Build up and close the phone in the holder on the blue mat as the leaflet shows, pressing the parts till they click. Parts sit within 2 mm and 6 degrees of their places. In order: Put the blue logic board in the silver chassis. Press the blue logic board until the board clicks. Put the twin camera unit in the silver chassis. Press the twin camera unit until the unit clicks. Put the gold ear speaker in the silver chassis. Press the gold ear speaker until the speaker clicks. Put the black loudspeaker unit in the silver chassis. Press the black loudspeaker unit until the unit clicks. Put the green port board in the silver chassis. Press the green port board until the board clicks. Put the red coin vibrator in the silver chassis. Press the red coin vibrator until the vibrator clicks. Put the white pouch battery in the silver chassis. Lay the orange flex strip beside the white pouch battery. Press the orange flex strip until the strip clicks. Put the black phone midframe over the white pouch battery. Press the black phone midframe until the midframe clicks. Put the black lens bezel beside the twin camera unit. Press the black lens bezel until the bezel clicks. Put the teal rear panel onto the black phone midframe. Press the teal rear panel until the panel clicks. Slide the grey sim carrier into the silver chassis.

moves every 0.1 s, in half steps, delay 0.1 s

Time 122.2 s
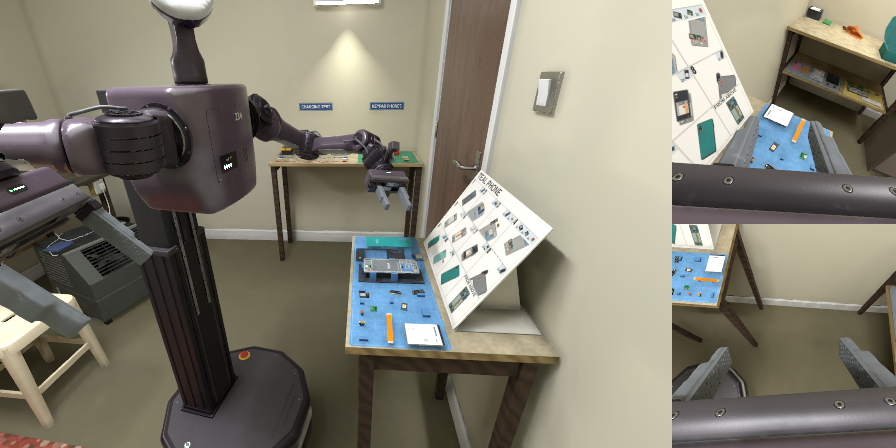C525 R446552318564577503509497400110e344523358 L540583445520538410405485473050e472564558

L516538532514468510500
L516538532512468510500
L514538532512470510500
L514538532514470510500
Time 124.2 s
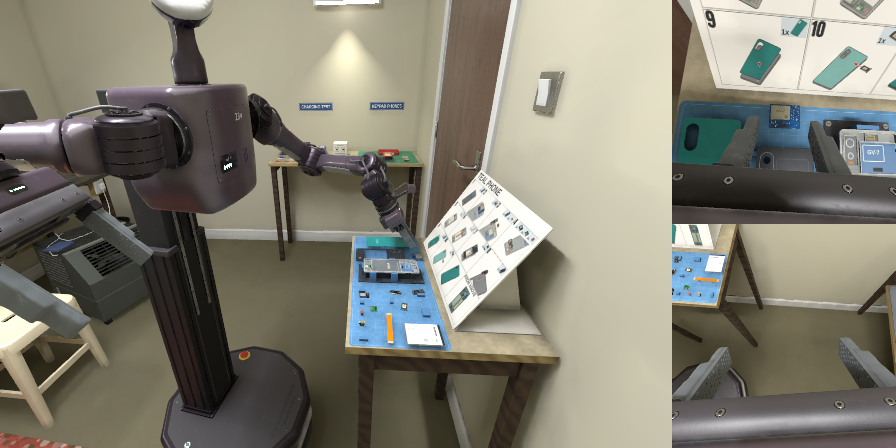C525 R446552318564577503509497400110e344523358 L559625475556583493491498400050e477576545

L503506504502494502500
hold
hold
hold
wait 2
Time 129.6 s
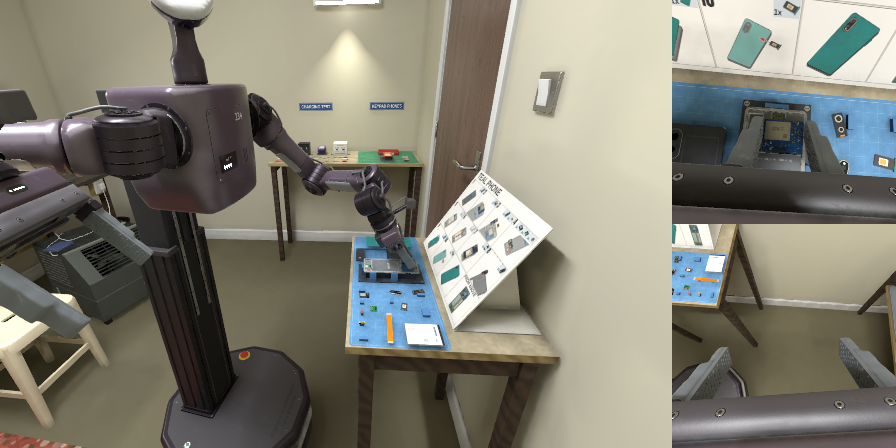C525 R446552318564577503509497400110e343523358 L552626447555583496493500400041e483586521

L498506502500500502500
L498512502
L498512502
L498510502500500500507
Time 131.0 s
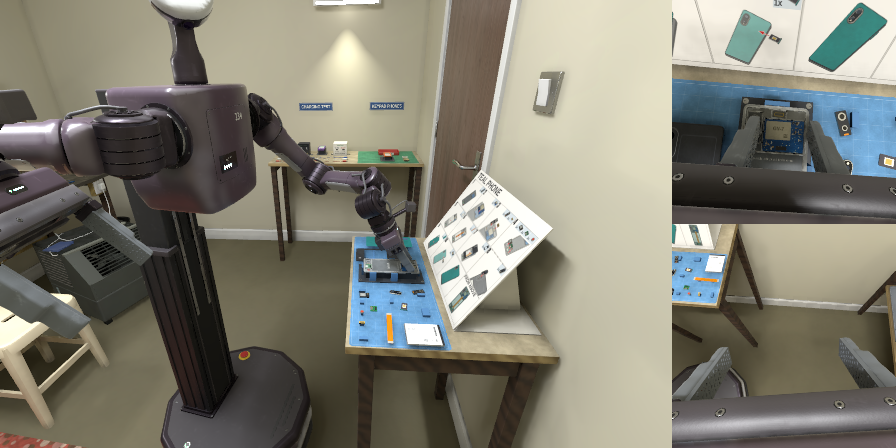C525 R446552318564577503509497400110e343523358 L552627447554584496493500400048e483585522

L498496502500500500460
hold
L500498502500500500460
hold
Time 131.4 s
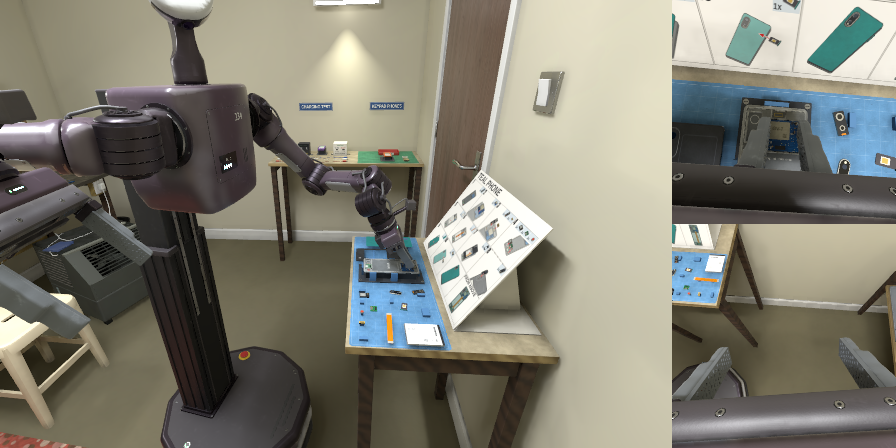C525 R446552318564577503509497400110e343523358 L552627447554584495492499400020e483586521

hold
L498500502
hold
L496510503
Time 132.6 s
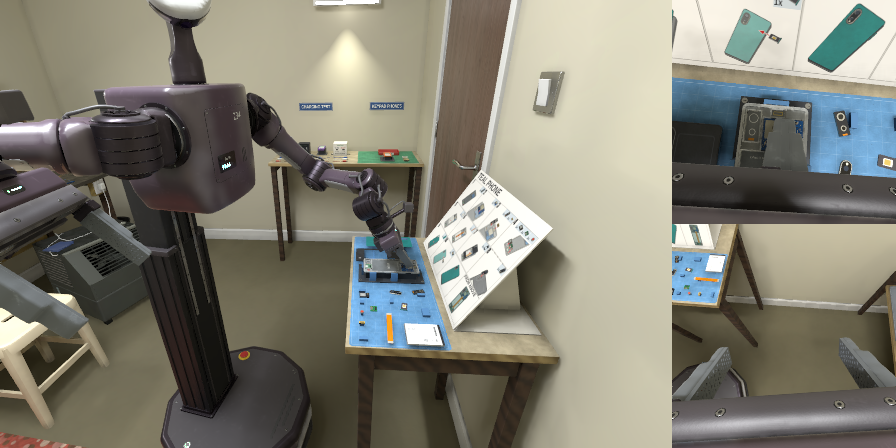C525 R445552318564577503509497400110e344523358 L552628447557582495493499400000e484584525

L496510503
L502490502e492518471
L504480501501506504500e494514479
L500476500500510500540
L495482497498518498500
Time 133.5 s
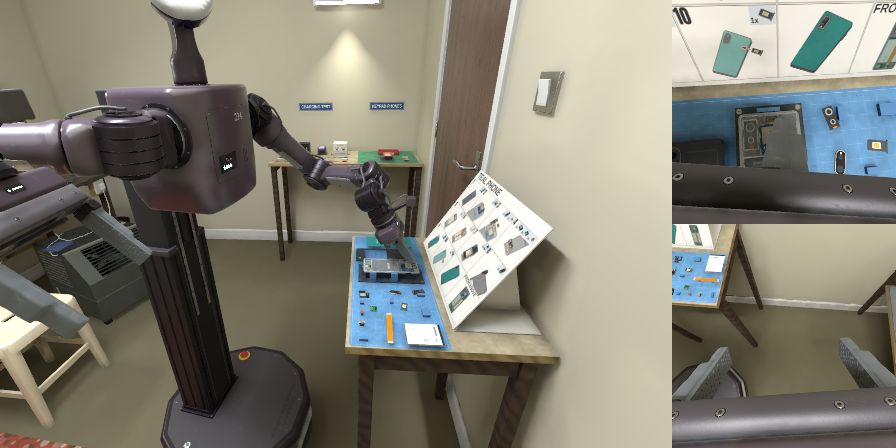C525 R445552318564577503509497400110e343523358 L552624446554583484473499404005e484582528

L500496488495534497500
L500496488497534496500
L500500488497534496500
L500502488495534497500
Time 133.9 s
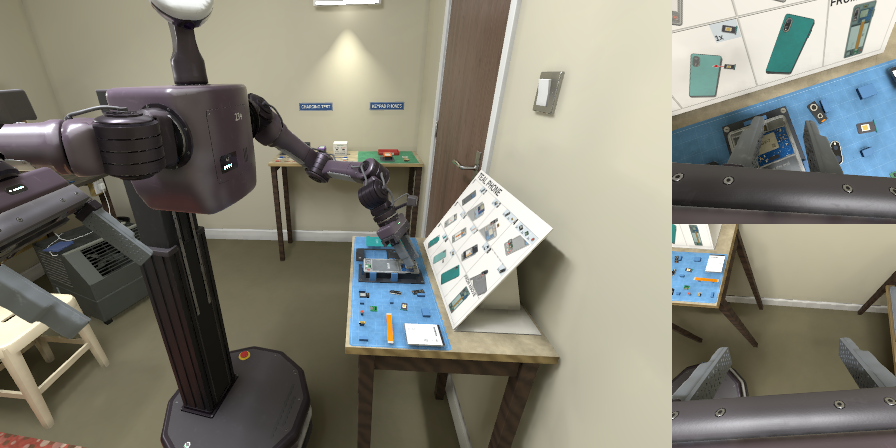C525 R446552318564577503509497400110e344523358 L553623442550581469450498414040e485578534

L500502488495534497500
L500504490497534496500
L500504488497534496500
L500504488495534495500
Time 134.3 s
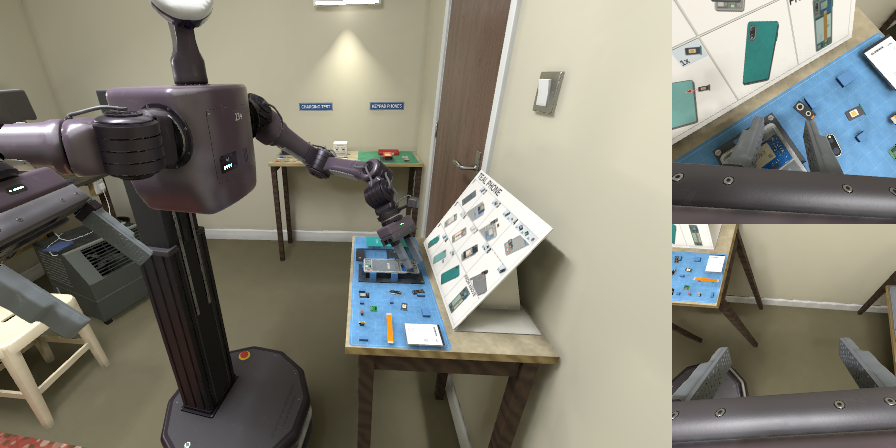C525 R446552318564577503509497400110e344523358 L553624439542579455429497430040e486576537

L498504490495534495500
L499506492497534496500
L499506492497532496500
L498506490495532497500
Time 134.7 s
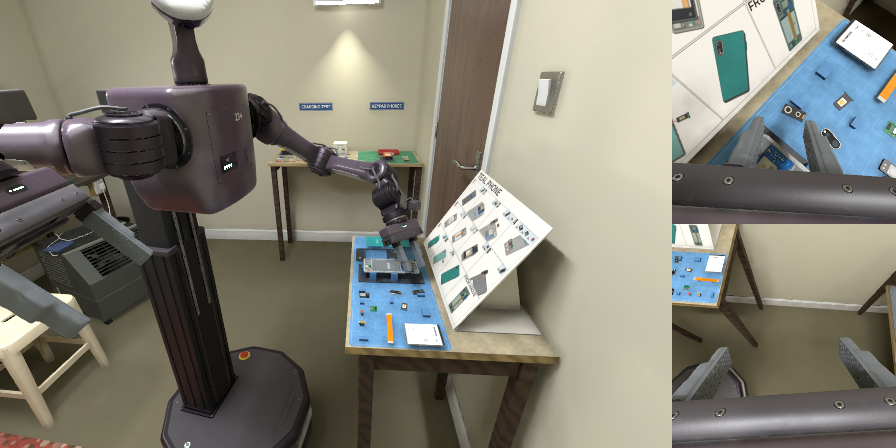C525 R446552318564577503509497400110e344523358 L553625437531576443413498451040e487574537

L499506492495532497500
L499504494498528498500
L497506494500522498500
L499502496498516498500
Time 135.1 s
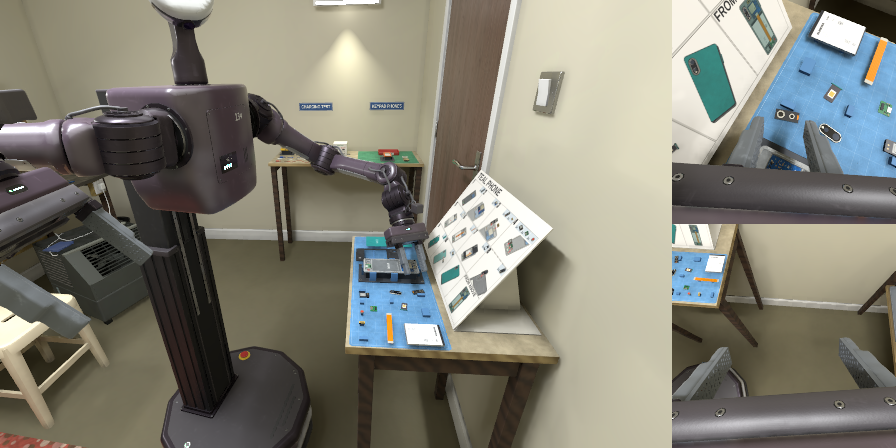C525 R446552318564577503509497400110e344523358 L553627435518574435404499473040e490572534

L498502500498510498500
L498500500500506498500
hold
hold
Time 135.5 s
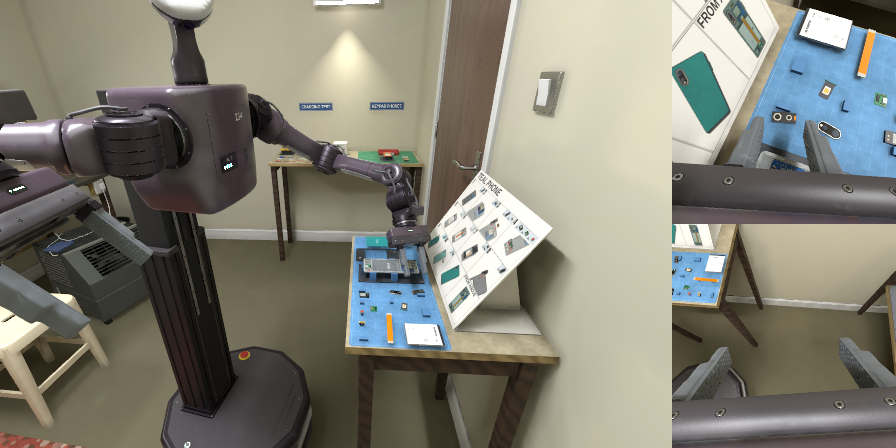C525 R446552318564577503509497400110e343523358 L553627434513573433402501481040e492571533

hold
L500512490
L502526477500500502500
L503532473
L503528475
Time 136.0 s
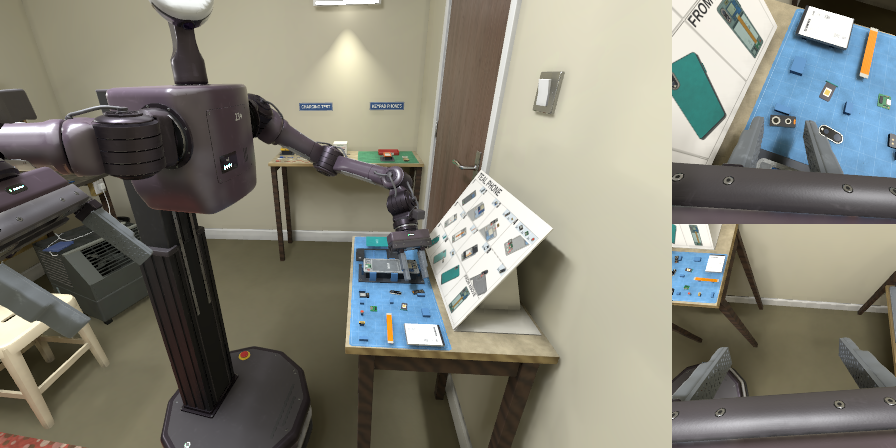C525 R445552318564577503509497400110e343523358 L553630431512574434402500482040e492572530

L503520481
L502512489
L499506496
hold
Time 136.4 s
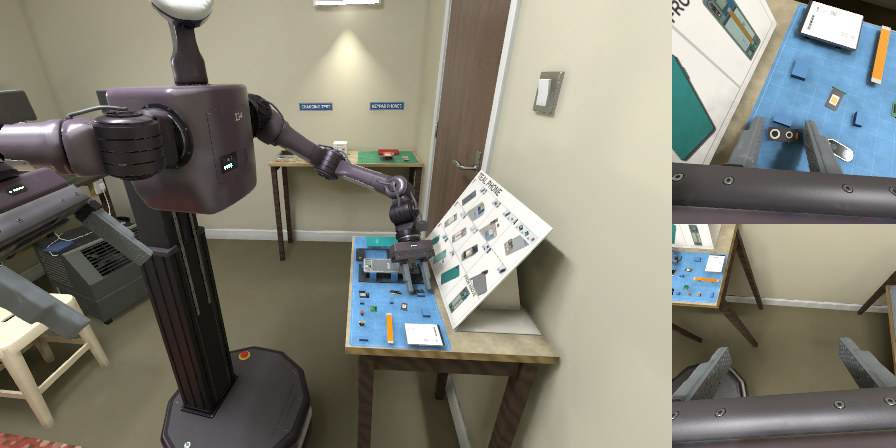C525 R446552318564577503509497400110e343523358 L554635426512574434402500482040e494574525

hold
L498498502500500500497
L498498502500500500496
hold
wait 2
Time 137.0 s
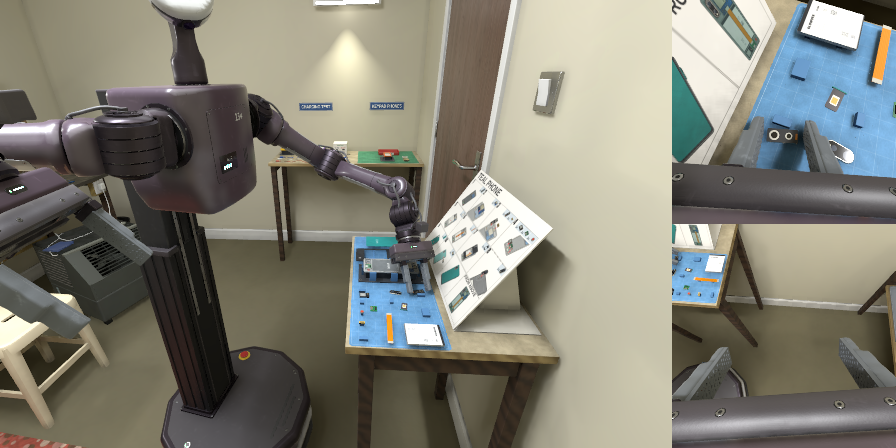C525 R446552318564577503509497400110e343523358 L554636426512574434402500482036e494574525

L500498502500500500497
hold
L498500502500500500497
hold
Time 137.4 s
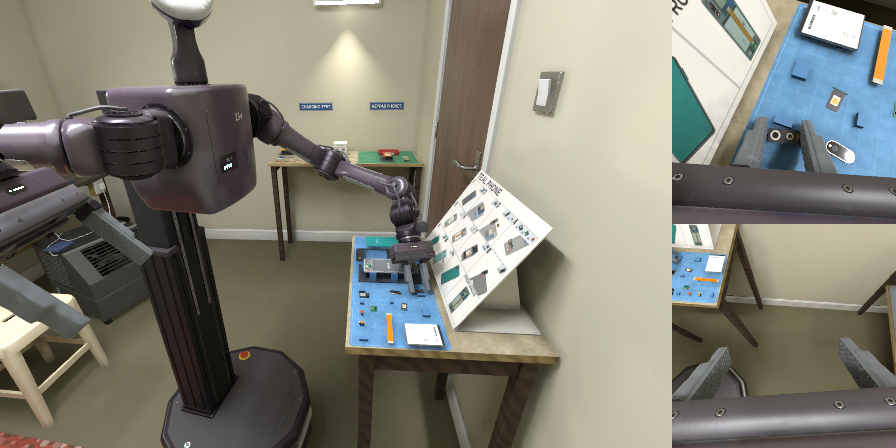C525 R446552318564577503509497400110e343523358 L554636426512574434402500482032e494574524

hold
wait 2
L497486507500502500500
L496470513500504500500e500496508
L498456531498508498500
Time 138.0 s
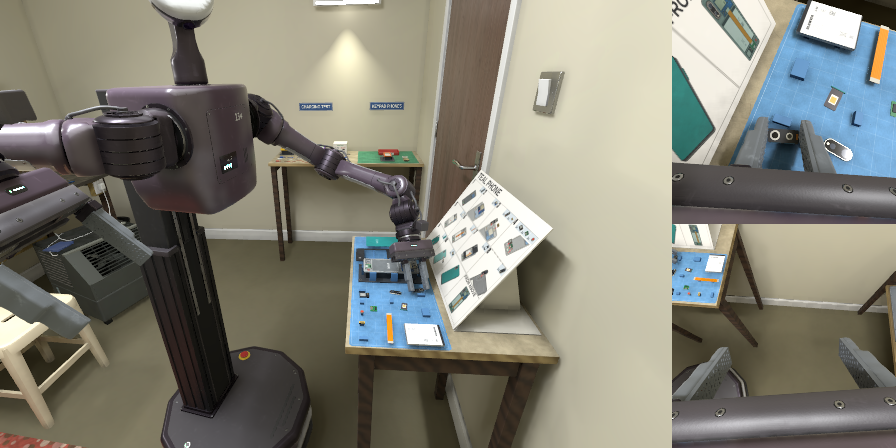C525 R446552318564577503509497400110e343523358 L554634427511574434402500483031e494573525

L493452550498514500500
L493454573500520500500
L492464587500522500500
L492480585500520502500
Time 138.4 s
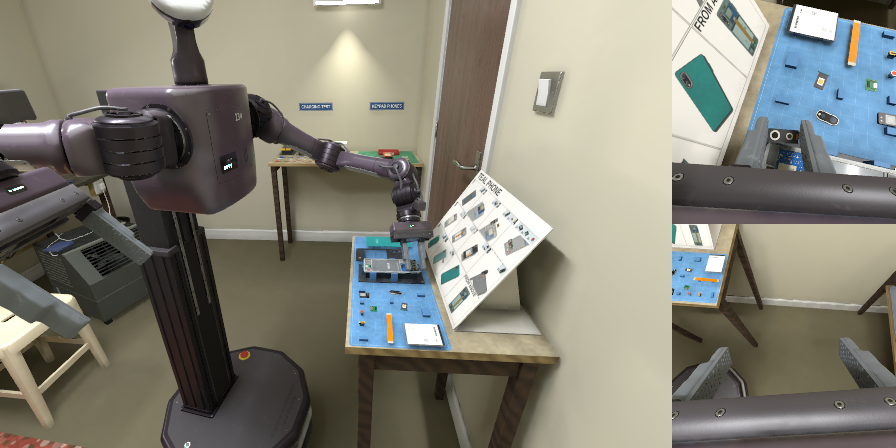C525 R446552318564577503509497400110e343523358 L553624439504574433400500494031e494569532

L493494571500518502500
L493508548500512500500
L495516527500508500500
L496512513
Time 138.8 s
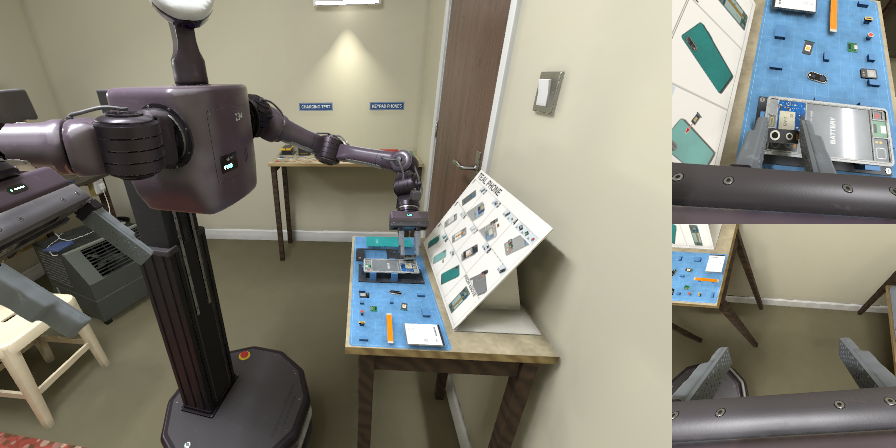C525 R446552318564577503509497400110e343523358 L552624453496574433400500505031e493564539

hold
hold
L498506500
L498514500
L498514500500502500500
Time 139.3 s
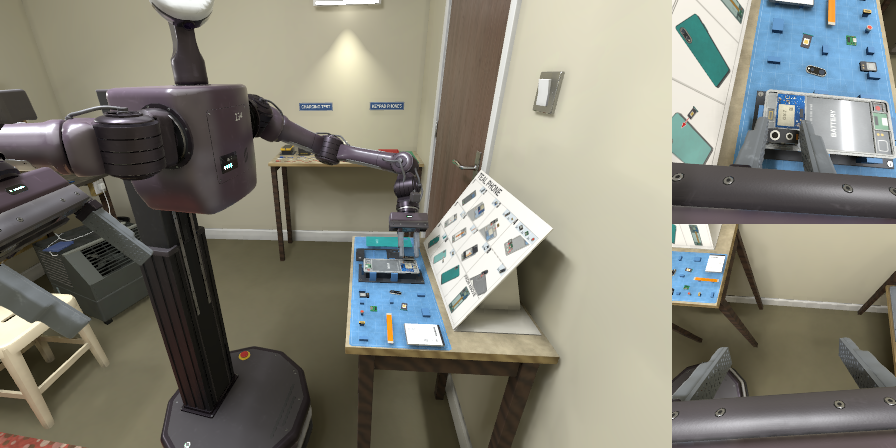C525 R446552318564577503509497400110e343523358 L552626453495574433400499507031e493564539

L498510500498502500507
hold
hold
L498500502
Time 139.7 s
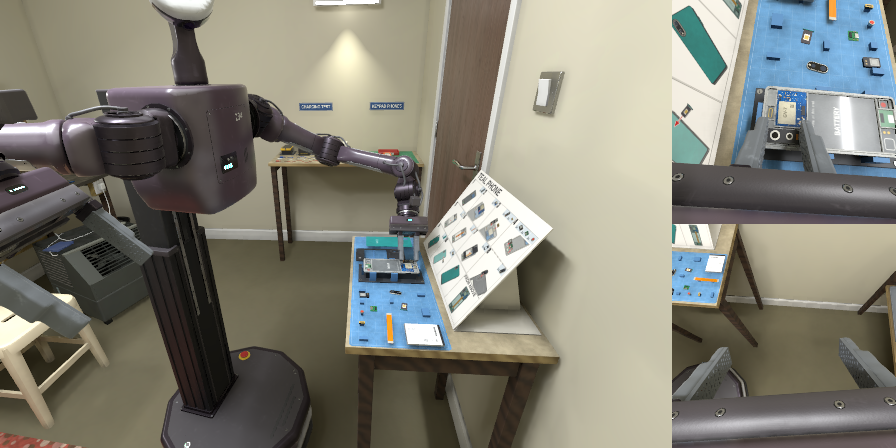C525 R446552318564577503509497400110e343523358 L552628453494573432400499508032e493565538

hold
hold
hold
hold
L502492502
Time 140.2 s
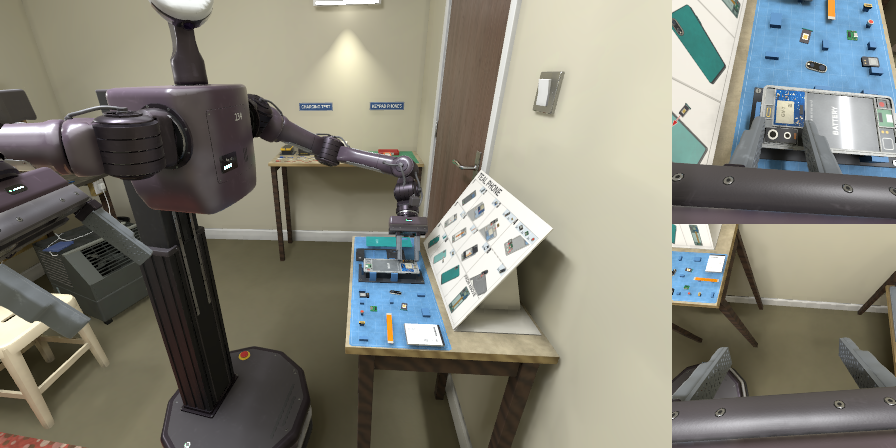C525 R446552318564577503509497400110e343523358 L552628453494573432400499508038e493565538

L502486502500498498462
L502486502
hold
hold
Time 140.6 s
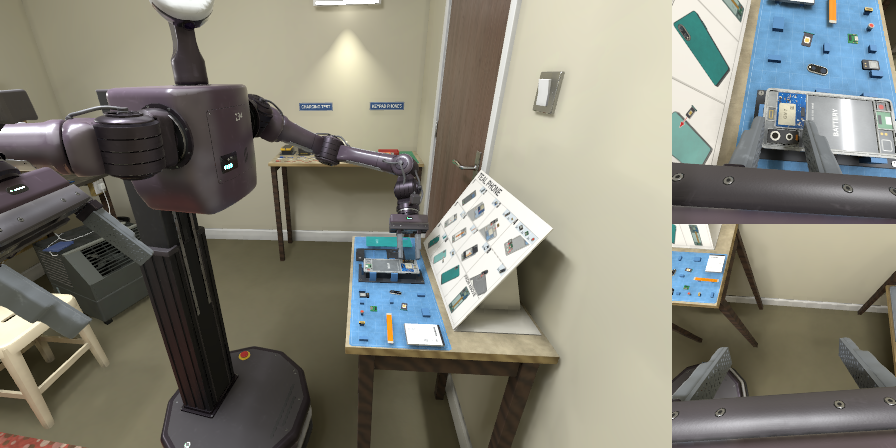C525 R446552318564577503509497400110e344523358 L552627453495573432400500507038e493565538

hold
hold
hold
hold
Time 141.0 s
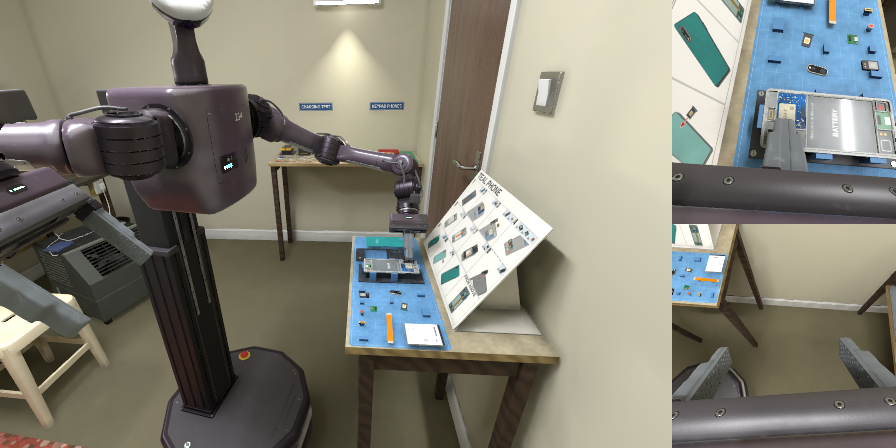C525 R446552318564577503509497400110e343523358 L552626453495573432400500507000e493565538

L498502502
L497512505
L497522505
L499520504
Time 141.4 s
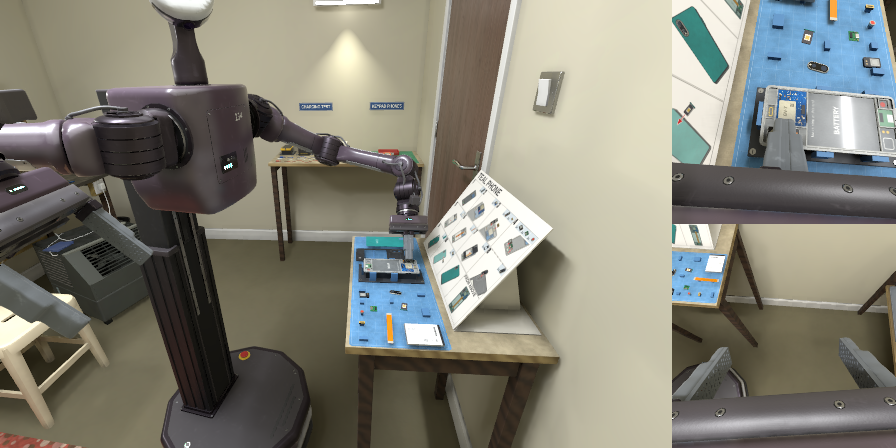C525 R446552318564577503509497400110e343523358 L552628454495573432400500507000e493565538

L499524506
hold
L499524506
hold
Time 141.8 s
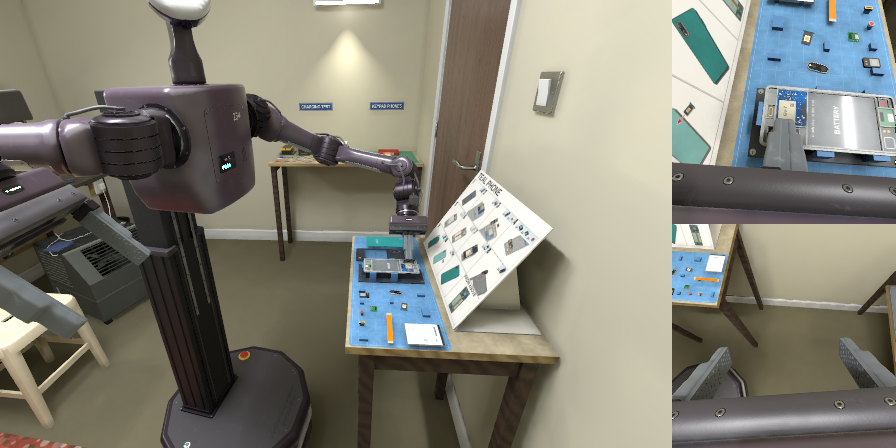C525 R445552318564577503509497400110e344523358 L552628454495572431400500507000e493565538

hold
L499530506
L500534508
L500532508506500501500
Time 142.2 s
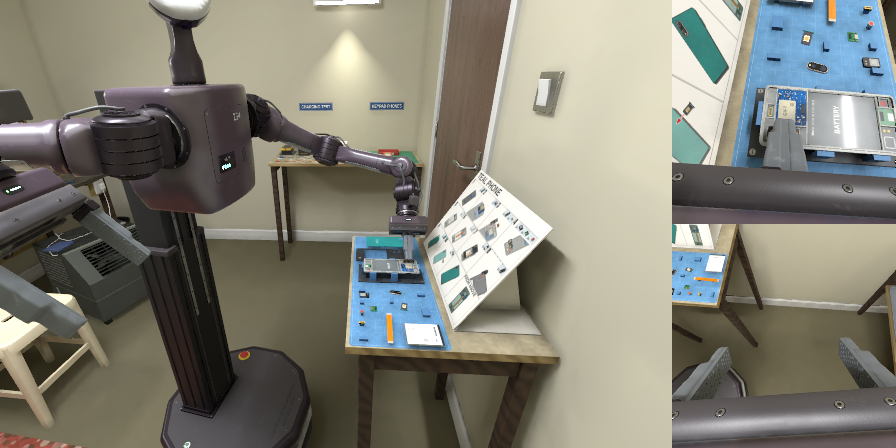C525 R445552318564577503509497400110e344523358 L552628454495572431400500507000e493565538

hold
hold
L498510502
L497488494
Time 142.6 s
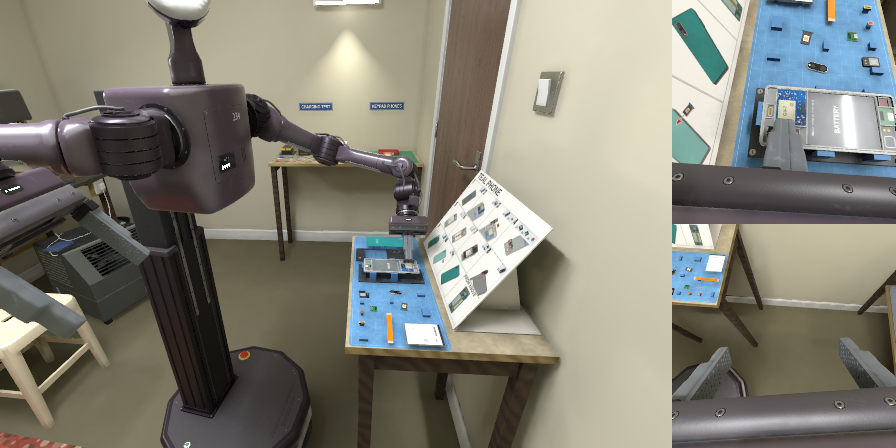C525 R445552318564577503509497400110e344523358 L552628454495572431400500508000e493565538

L489478486
L479470475502500500522
L462476460504500499500
L453482446
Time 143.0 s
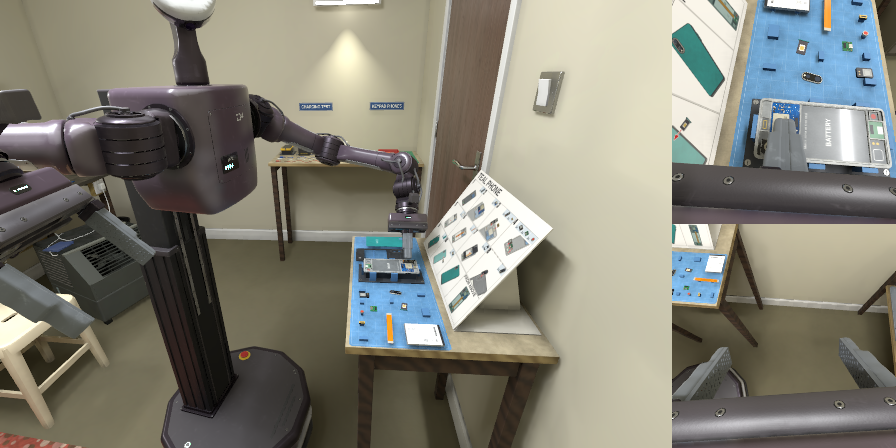C525 R446552318564577503509497400110e344523358 L549624450495574433400499507000e493565539

L446488433502500500500
L443492425504500499500
L439494424504500499500e502524469
L439496424504500499500e503526463
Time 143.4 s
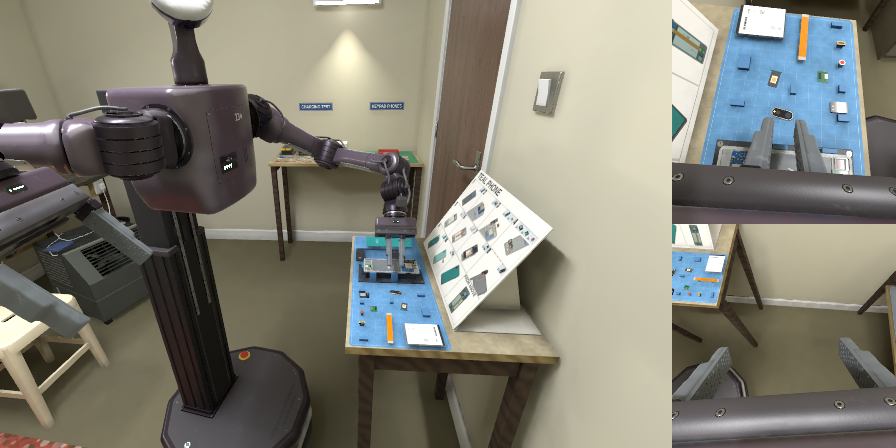C525 R446552318564577503509497400110e344523358 L537622434495576435400500507022e493567536

L439498424504500499500
L439500424504502499500
L443504427
L448506432502500500500
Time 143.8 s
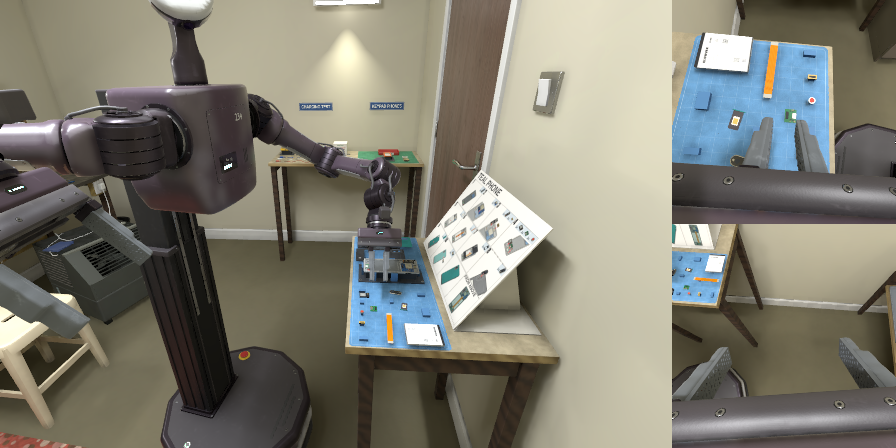C525 R445552318564577503509497400110e343523358 L524622417495578438400500508022e494572527

L456506441502500500500
L464508452502500500500
L475510466502500500500
L484510479
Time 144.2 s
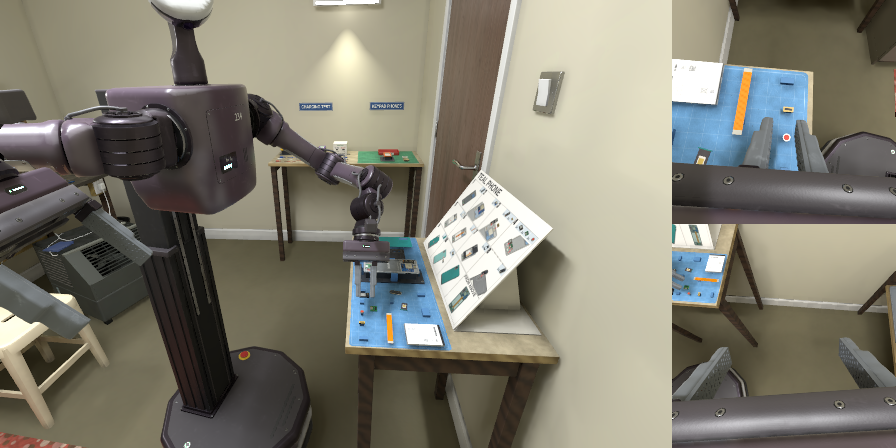C525 R446552318564577503509497400110e343523358 L515624404495579439400500508022e495575517

L492506489
hold
hold
hold
L499514492
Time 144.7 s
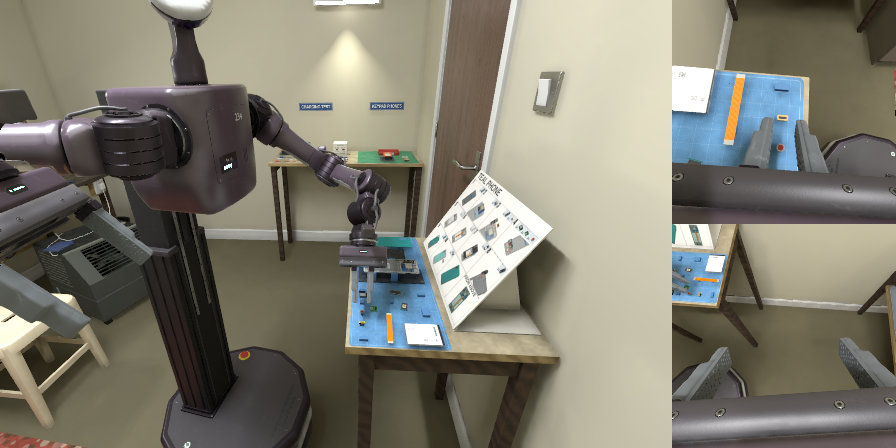C525 R446552318564577503509497400110e343523358 L514625402495579439400500508022e495576515

L498528480
L497532476502498500500
L498530478
L497524484
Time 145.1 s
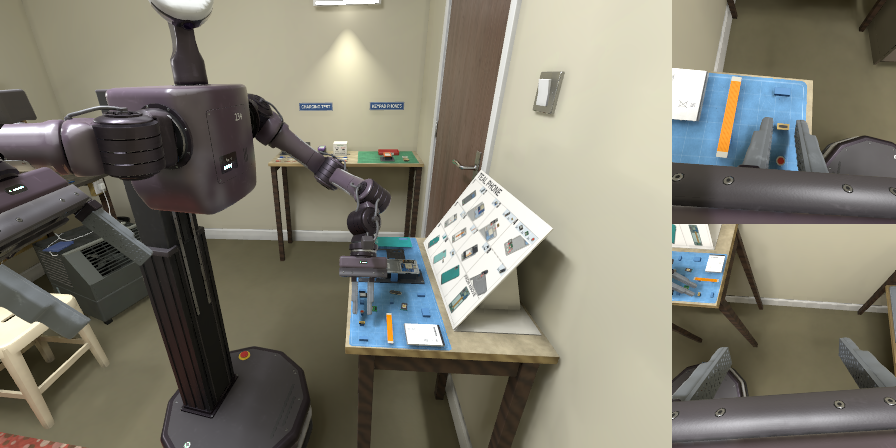C525 R446552318564577503509497400110e343523358 L514631397495580440400500507022e494578511

L498514490
L499506496
hold
hold
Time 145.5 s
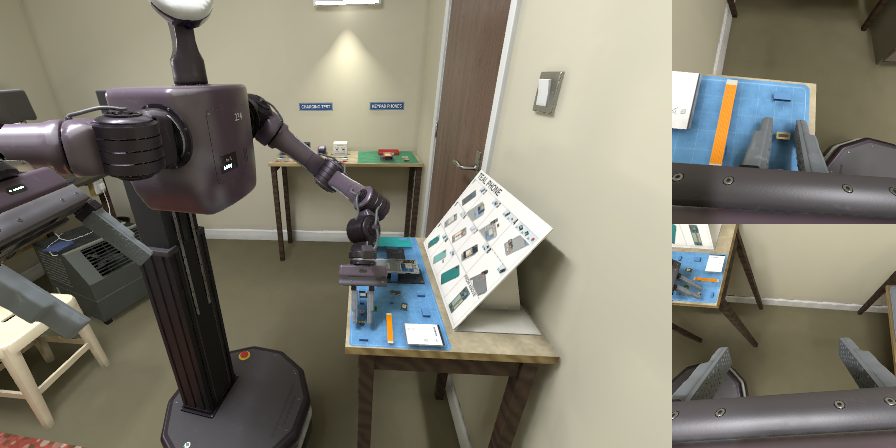C525 R446552318564577503509497400110e343523358 L514634395496580440400500507022e494579508

L498498502498500500497
L498498502500500500496
hold
hold
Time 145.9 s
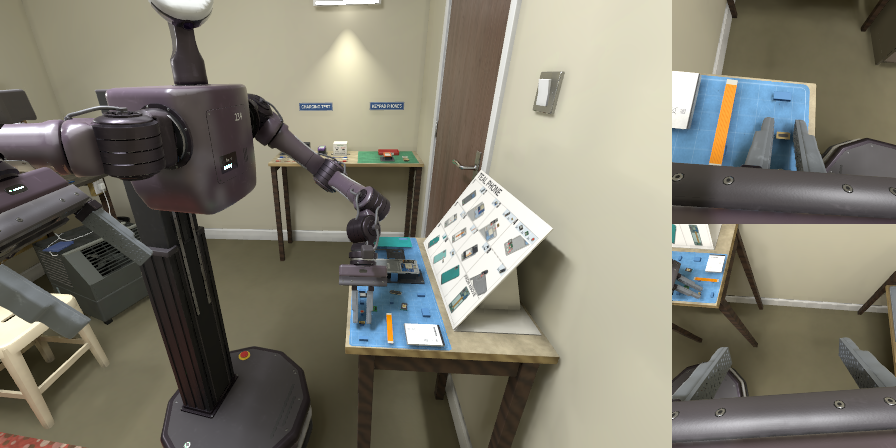C525 R446552318564577503509497400110e343523358 L514634395496580440400500507018e494579508

L498498502498500500497
hold
L498498502500500500497
hold
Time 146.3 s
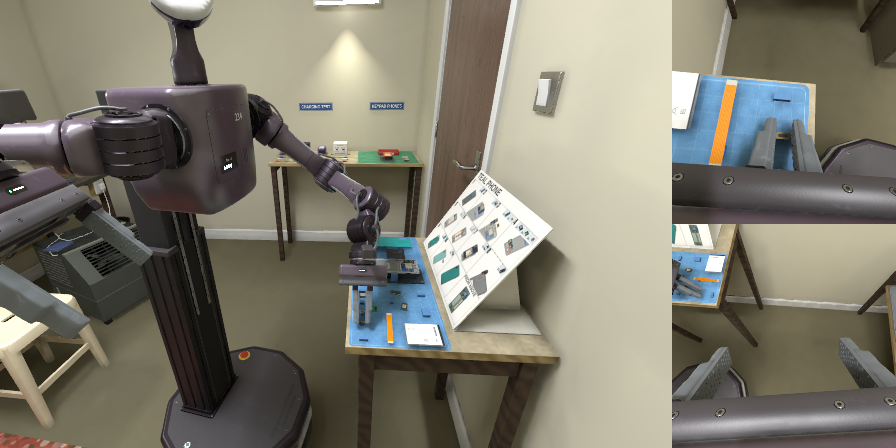C525 R446552318564577503509497400110e343523358 L514634395495580440400500507014e494579508

hold
hold
L503492507500498498500
L507484513500494498500
L514480520500486500500
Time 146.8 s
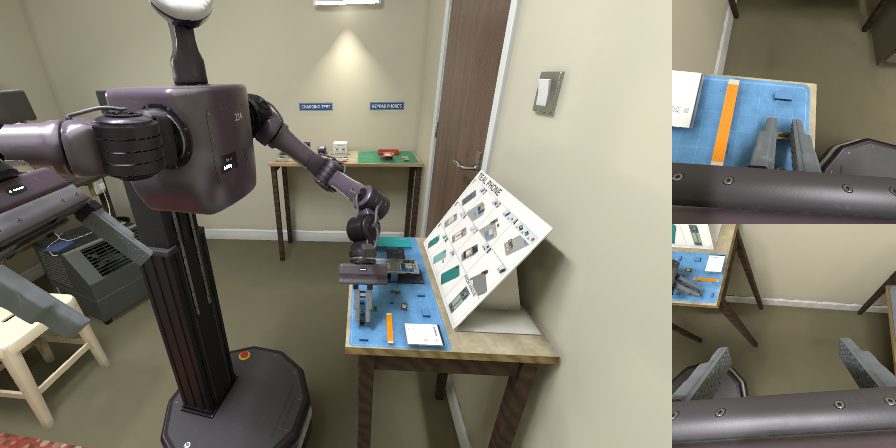C525 R446552318564577503509497400110e343523358 L514633396497580440400500506014e494579509

L519482525500478500500
L526484532500472500500e487508527
L529486537498468500500
L532486541500466500500
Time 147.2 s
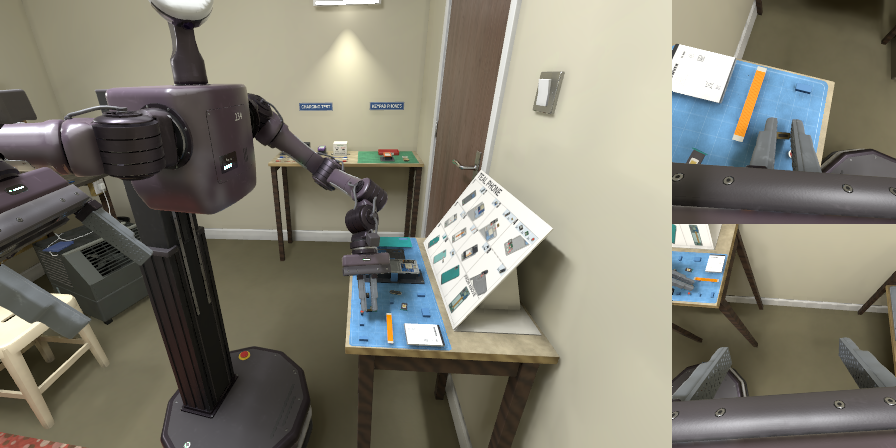C525 R446552318564577503509497400110e343523358 L519629402507580440401500488014e492579514

L532488541500466500500
L532488541500464500500
L533492543500464500500
L533490543500466500500
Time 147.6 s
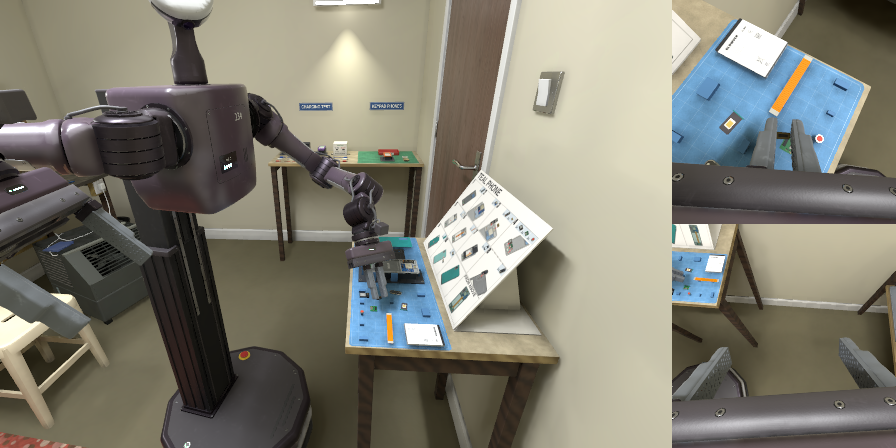C525 R446552318564577503509497400110e343523358 L527627410523580444408500462014e490580521

L533492543500466500500
L533494543500464500500
L533492543500464500500
L533494545500466500500
